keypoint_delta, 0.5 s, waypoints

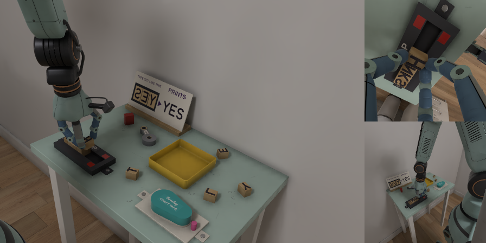R -220 487 682, 8 99 10, -64 13 -76, 18, tips 0 -35 147, 7 5 147, -7 5 147. Base. Camera 550, 4 52 86, 100 -7 0

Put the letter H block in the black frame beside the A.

R500524496493500493513497515t500511497i495493496m504493496
